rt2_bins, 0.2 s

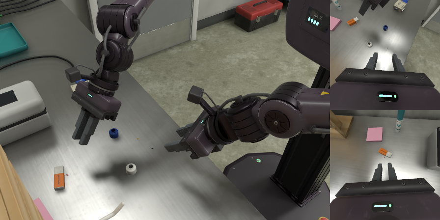R 696 -190 84, 62 18 -76, 25 -97 -3, 16. L 520 -49 100, 29 -64 -71, -91 -42 0, 42. Camera 797 323 653, -39 -59 -70, -83 55 0

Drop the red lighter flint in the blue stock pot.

0 135 133 123 127 129 97 218 128 128 128 128 128 128 157
